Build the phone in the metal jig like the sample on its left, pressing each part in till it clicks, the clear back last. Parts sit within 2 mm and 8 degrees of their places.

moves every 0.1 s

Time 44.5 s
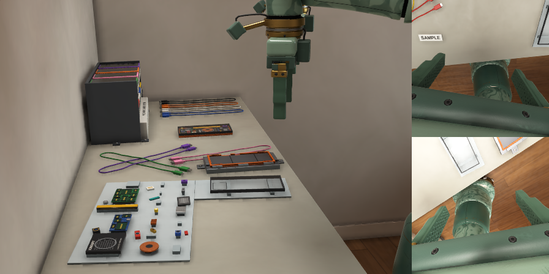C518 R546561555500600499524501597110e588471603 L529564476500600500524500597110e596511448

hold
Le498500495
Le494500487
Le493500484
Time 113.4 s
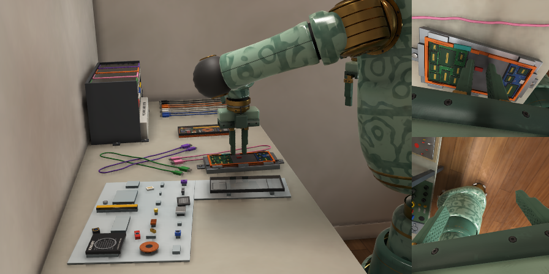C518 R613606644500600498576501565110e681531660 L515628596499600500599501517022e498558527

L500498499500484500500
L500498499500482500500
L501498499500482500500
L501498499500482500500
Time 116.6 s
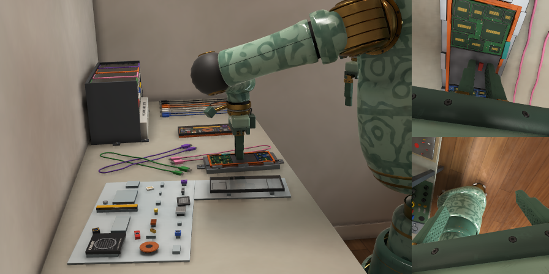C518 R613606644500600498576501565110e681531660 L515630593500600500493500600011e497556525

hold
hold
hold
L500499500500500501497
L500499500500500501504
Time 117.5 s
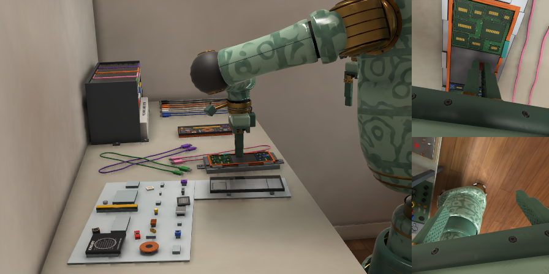C518 R613606644500600498576501565110e681531660 L515629594499600500493500600006e497555526

L499493515500498500500
L498496517500498500500
L498499515500498500500
L500500508
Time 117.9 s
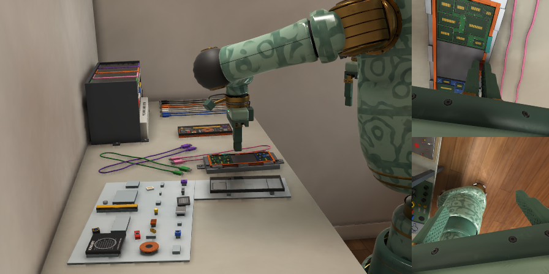C518 R613606644500600498576501565110e681531660 L515627600500600500490500599006e499554532

hold
hold
L500503500
L501506500
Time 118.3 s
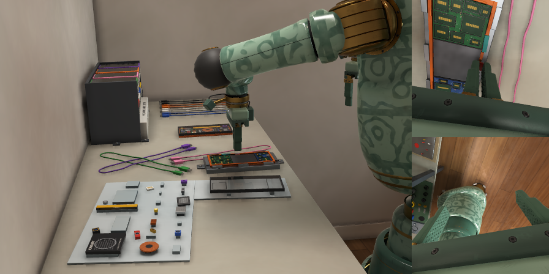C518 R613606644500600498576501565110e681531660 L515627601499600500490500599006e499555532

L501505500
L500502500
L500501500
hold
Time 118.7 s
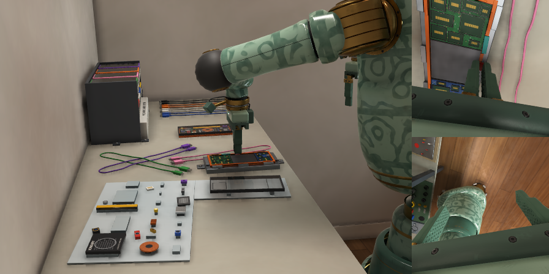C518 R613606644500600498576501565110e681531660 L515629601500600500490500599006e499556532

hold
hold
L500499499
L500499498
L500500499
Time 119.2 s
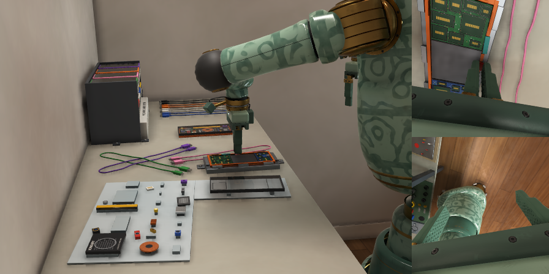C518 R613606644500600498576501565110e681531660 L515629601499600500490500599006e499556532

hold
L501501500
L501500499500500500510
L500500499500500500506
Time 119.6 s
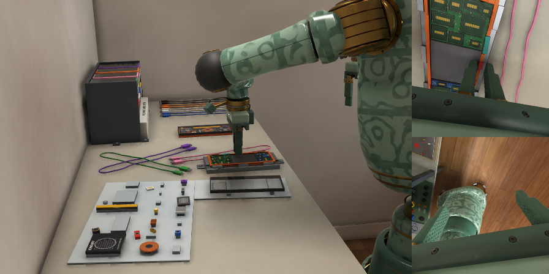C518 R613606644500600498576501565110e681531660 L515629601500600500490500599015e499556532

hold
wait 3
L501499500
L501497500
L500495500
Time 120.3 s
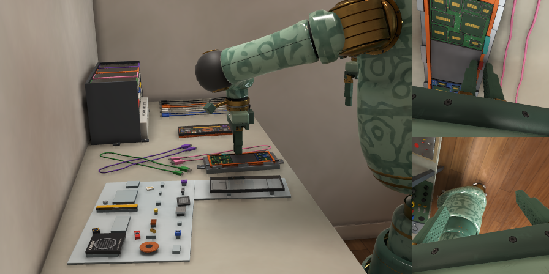C518 R613606644500600498576501565110e681531660 L515629601500600500490500599012e499556532

L499496501
L499498503
hold
L500499501
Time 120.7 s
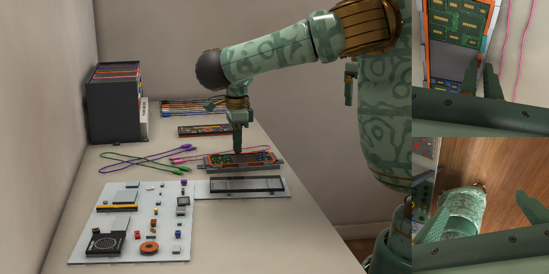C518 R613606644500600498576501565110e681531660 L515628602500600500490500599012e499555533

L500499500500500500488
hold
hold
hold
L500500499
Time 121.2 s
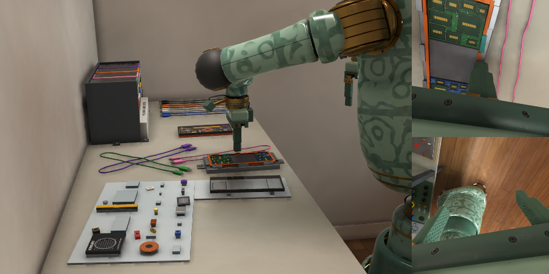C518 R613606644500600498576501565110e681531660 L515628602500600500490500599000e499555533

L500502499
L500504499
L500506500
L500507500
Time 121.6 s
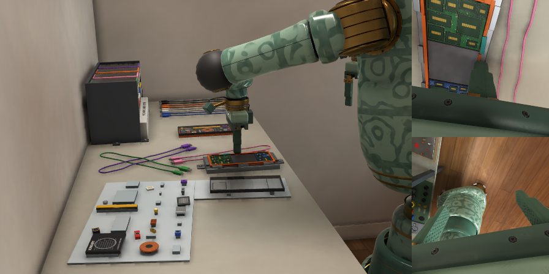C518 R613606644500600498576501565110e681531660 L514629602500600500490500599000e500556533

L500509500
L500510500
L500511499
hold
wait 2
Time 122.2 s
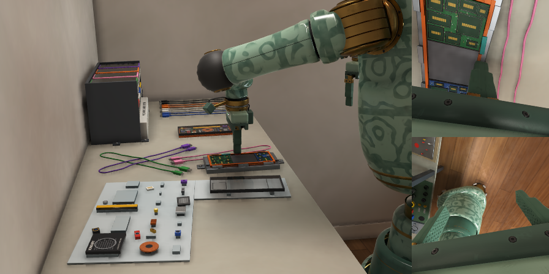C518 R614606644500600499576501565110e681531660 L514630602500600500490500599000e500556533

L500505499
L500499499
L500494500
L499489498
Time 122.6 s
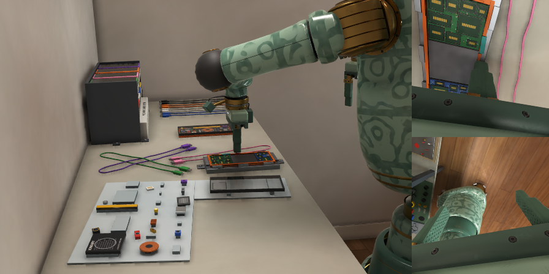C518 R613606644500600498576501565110e681532660 L514628602500600499490500599000e500556533

L489487490
L478488480501501500528
L468489472
L463489468500501500500
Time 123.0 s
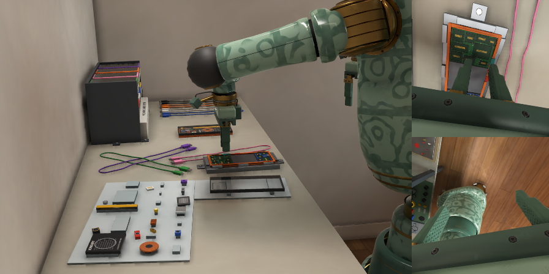C518 R613606644500600498576501565110e681531660 L503623592499600501491499600028e496552524

L462490466500502500500
L461491466
L461493466499501500500
L461495465499501500500
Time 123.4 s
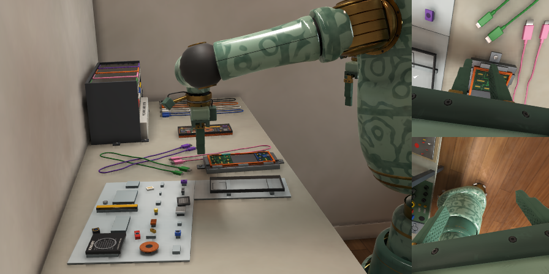C518 R613606644500600498576501565110e681531660 L486620577500600500493500600028e492548508

L461496466500502500500
L461496466
L460497465500501500500
L461498466500501500500
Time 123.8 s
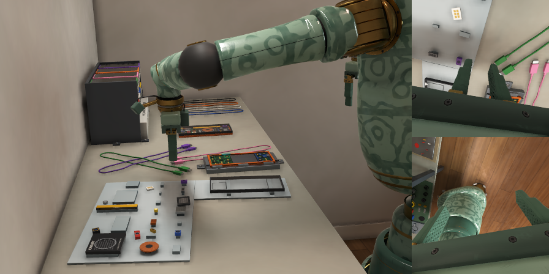C518 R613606644500600498576501565110e681531660 L469618562500600501495499600028e493546496

L461500466
L461501466500501501500
L460502465499502501500
L461503466
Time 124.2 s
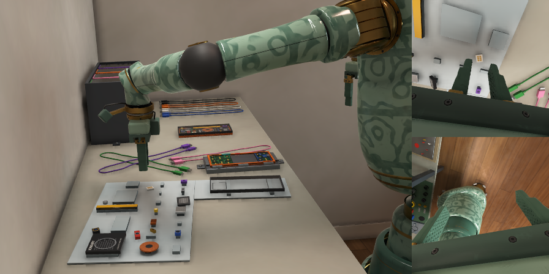C518 R613606644500600498576501565110e681531660 L451619547500600500497500600028e493546490

L461506465500501500500e500500500
L462508466500502501500e499502505
L466511471500502501500e499506511
L472515477
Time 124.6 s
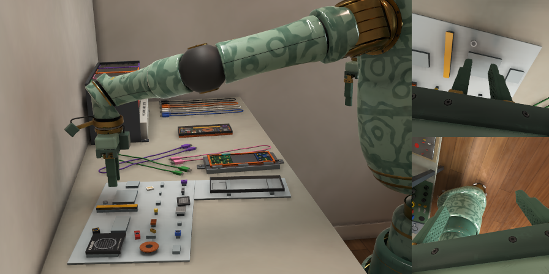C518 R613606644500600498576501565110e681531660 L437622534500600500499500600028e493547493

L482516485500501501500
L490514492500502501500
L496508497
hold
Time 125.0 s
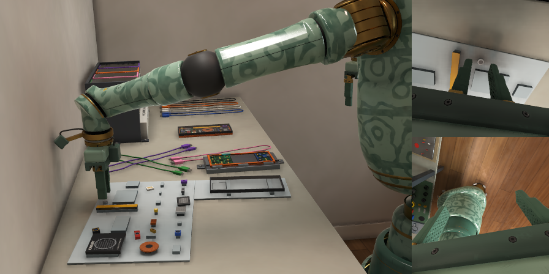C518 R613606644500600498576501565110e681531660 L431628530500600501501499600028e493551498

hold
L501500500
hold
L500503500499500500494
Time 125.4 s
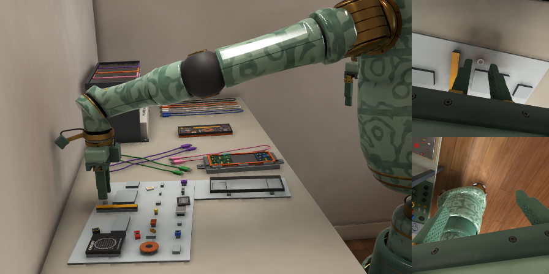C518 R613606644500600498576501565110e681531660 L432628530500600500501500600028e493551498

L500508500
L501510500
L500509500
L500506500
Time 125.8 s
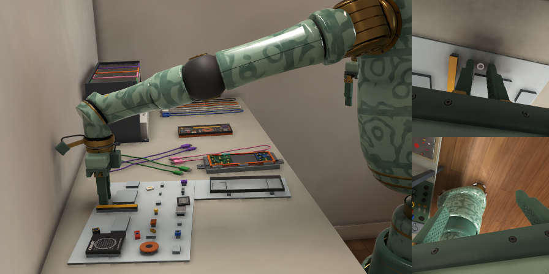C518 R613606644500600498576501565110e681531660 L432633530500600500501500600022e494553501

hold
hold
L500499500500500500478
hold
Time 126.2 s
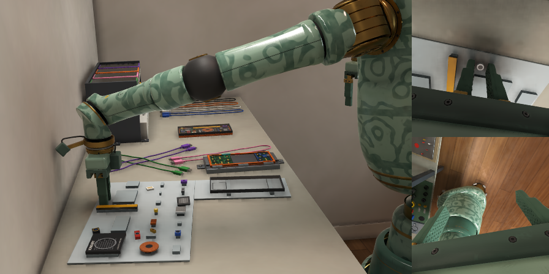C518 R613606644500600498576501565110e681531660 L431633530500600500502500600010e494553501

hold
hold
hold
L501496499
L502491501
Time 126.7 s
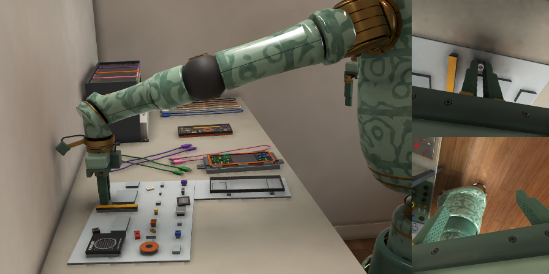C518 R613606644500600498576501565110e681531660 L432632530500600499501501600010e494553501

L510485506
L521482513500499500500
L532482519
L539484524500499499500
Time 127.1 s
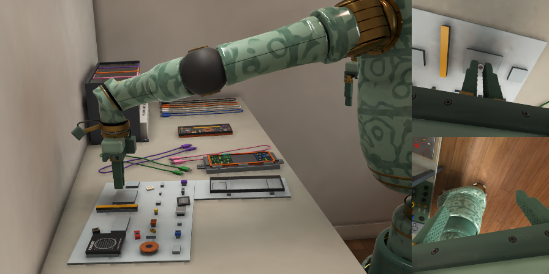C518 R613606644500600498576501565110e681531660 L442625537499600499500501600010e494548491

L543487527500498499500
L543490527
L544492527501499499500
L543493528501499499500e499495501
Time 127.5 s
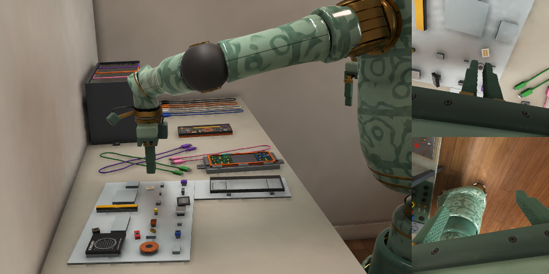C518 R613606644500600498576501565110e681531660 L461620549499600500498500600010e494545487

L544494529500499499500
L544496528500499499500
L544497528500499500500
L544497528500498500500
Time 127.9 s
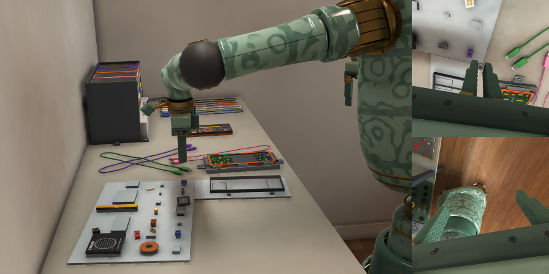C518 R613606644500600498576501565110e681531660 L479619561499600500496500600010e493545491

L543498527
L543499528500499499500
L543500528500499499500
L544501528
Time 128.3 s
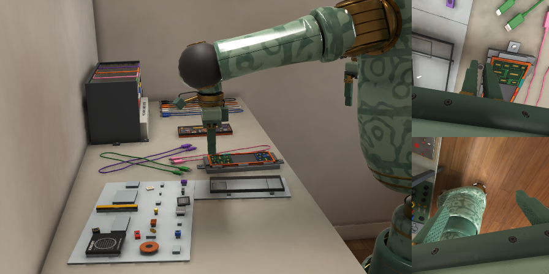C518 R613606644500600498576501565110e681531660 L498619573499600500494500600010e492547501

L543501527500499500500
L543502527501498500500
L543504527
L541506526500499500500
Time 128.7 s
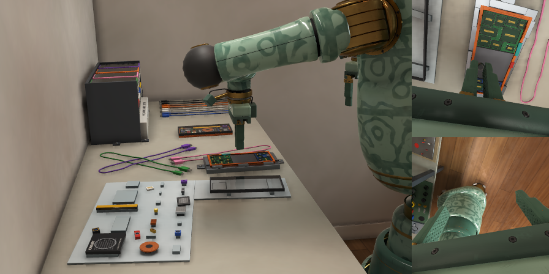C518 R613606644500600498576501565110e681531660 L517620585499600500493500600010e494550516

L537507524500499500500
L532509521500498500500
L523510514
L513510508501499499500
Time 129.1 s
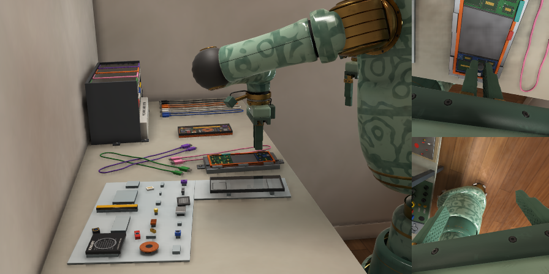C518 R613606644500600498576501565110e681531660 L529624593499600499490501600010e498554529

L506506503
hold
hold
hold
L500504499
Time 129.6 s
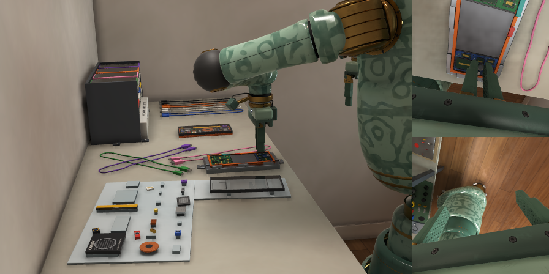C518 R613606644500600498576501565110e681531660 L530625594500600500490500599010e498555530

L500508499
L500507499
L500505500
L500504500
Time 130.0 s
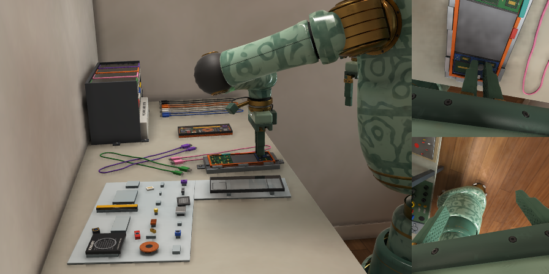C518 R613606644500600498576501565110e681531660 L530628594500600500490500599010e499557530

L500504499
L500505499
L500507499
L500510499
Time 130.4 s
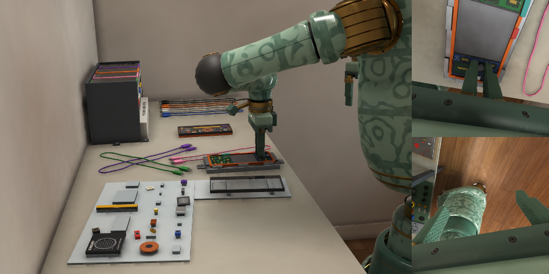C518 R613606644500600498576501565110e681531660 L530629594500600501490499599010e499558530

L500511499
L500512499
L500511499499500500500
hold
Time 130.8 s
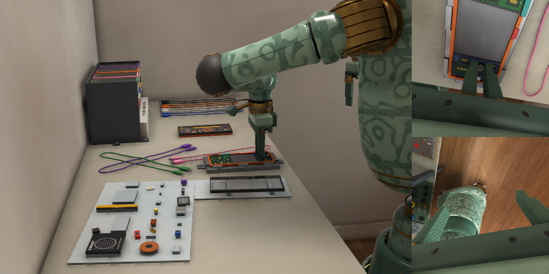C518 R613606644500600499576501565110e681531660 L530630594499600500490500600010e499558530

hold
L500506499
L500502499500500500510
L500501499500500500506
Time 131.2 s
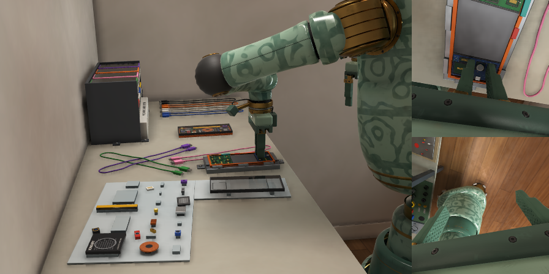C518 R613606644500600498576501565110e681532660 L530630594499600500490500600020e499558530

hold
hold
L500500499
L500494499
L498488497
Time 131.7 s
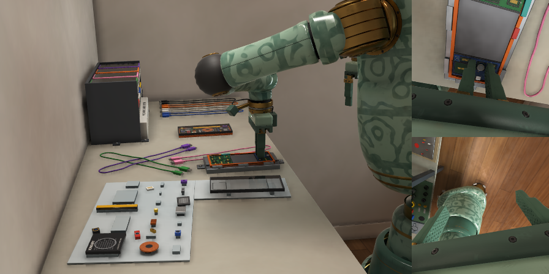C518 R613606644500600498576501565110e681532660 L530629594499600500490500600016e499557530

L491486487
L483488475500500500517
L475489465500501500500
L470489458
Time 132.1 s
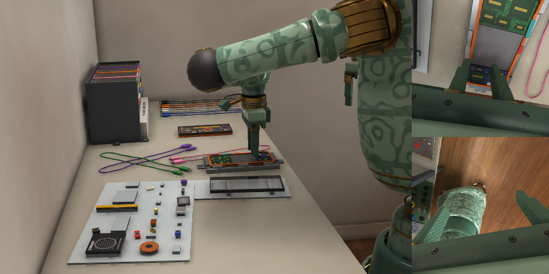C518 R613606644500600498576501565110e681531660 L523623584499600500491500600033e495553519

L469490456500501500500
L469492456
L469494455499501500500
L469495455499502500500
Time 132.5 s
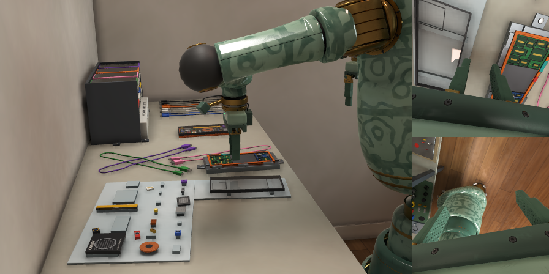C518 R613606644500600498576501565110e681531660 L509620564499600501492499600033e493547495

L468495456
L468496455
L469498456499501500500
L468498455
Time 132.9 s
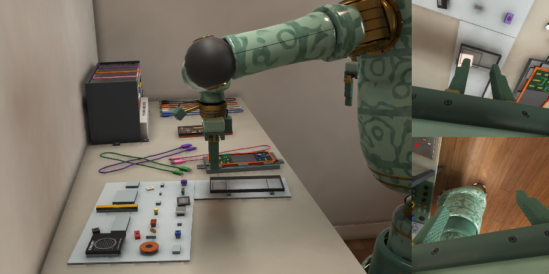C518 R613606644500600498576501565110e681531660 L497618547499600500494500600033e497541475

L468499455500501500500
L468500455500501500500
L469502456500501500500
L469503456500501500500
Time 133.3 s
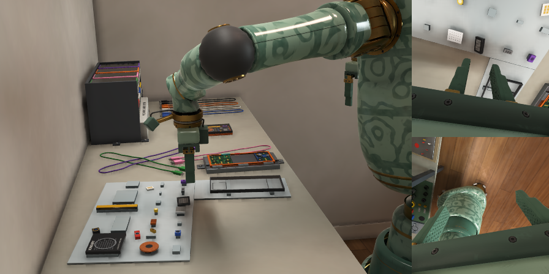C518 R613606644500600498576501565110e681531660 L481619525500600500495500600033e504535462

L469505456500502500500
L469507457
L473510462
L478512468499501501500
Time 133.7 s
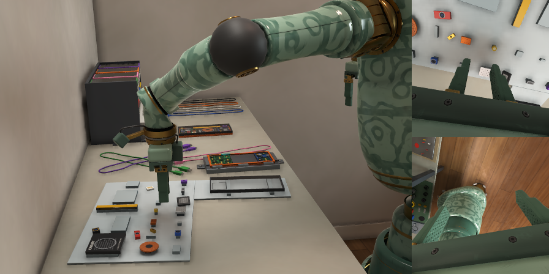C518 R613606644500600498576501565110e681531660 L469621508500600501497499600033e508532456

L484514478
L491513488500501500500
L497508495500501500500
hold
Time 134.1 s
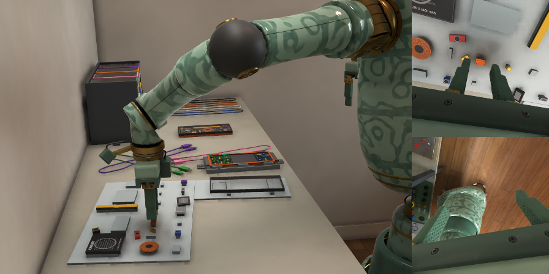C518 R613606644500600498576501565110e681531660 L463627500500600500499500600033e508533457

hold
hold
L500505500500501500495
L500511500
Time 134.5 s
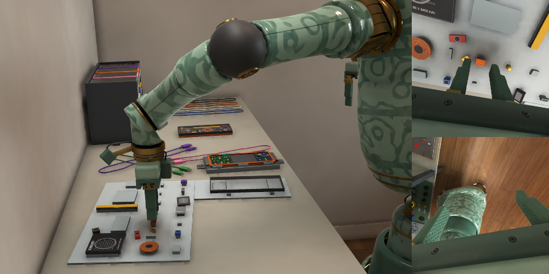C518 R613606644500600498576501565110e681531660 L463628500500600500499500600028e507533457

L500511500
L500507500
L500503500
hold
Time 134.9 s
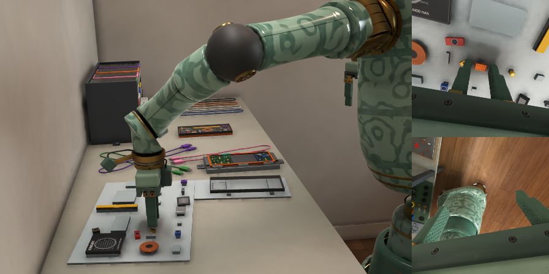C518 R613606644500600498576501565110e681531660 L463632500500600500500500600028e506535459

hold
L501500500500500501481
hold
L500499499500500500500
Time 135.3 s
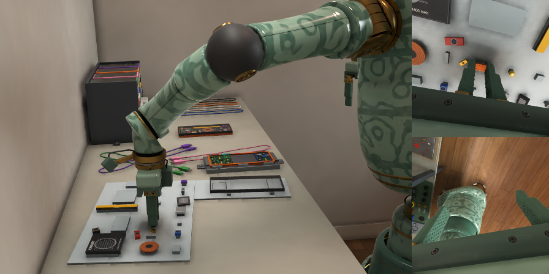C518 R613606644500600498576501565110e681531660 L463632500499600500500500600017e506535458

L500499499
L501499501
L503494506
L506487512
